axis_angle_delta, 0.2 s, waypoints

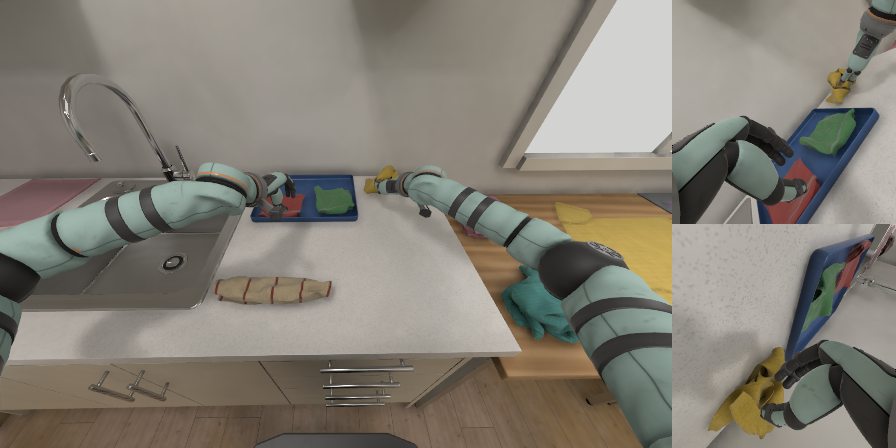R 757 -173 967, 85 -30 -44, 22 95 -22, 29, tips 12 19 105, 18 60 106, 3 61 106. L 592 118 1033, 34 -15 -93, -89 26 -37, 27, tips 12 -20 104, 18 -59 105, 3 -60 105. Base. Head 0 35. Camera 154 0 1364, 73 0 -68, 0 -100 0

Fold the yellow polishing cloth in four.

right position: 0.0 0.0 0.2; rotation: 0.08 -0.77 -0.64 0.2; gripper: 2.9; thumb: 0.0 0.0 0.0; index: 0.0 0.0 0.0; middle: 0.0 0.0 0.0
left position: 0.0 0.0 0.1; gripper: 2.7; thumb: 0.0 0.0 0.0; index: 0.0 0.1 0.0; middle: 0.0 0.1 0.0
base: 0.0 0.0 0.0
